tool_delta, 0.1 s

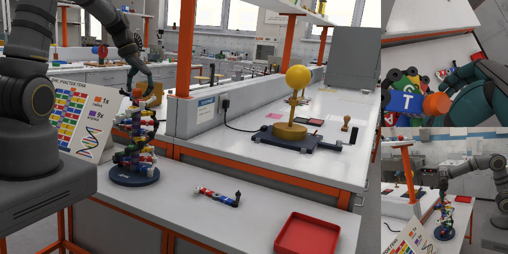R -158 188 1049, -19 98 3, 97 19 -14, 39, tips 13 13 105, 17 65 105, 4 65 105. Base. Camera 487, 2 27 96, 100 -7 0

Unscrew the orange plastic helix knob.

R499500499498514578501t501500500i500500500m500500500 B500500500
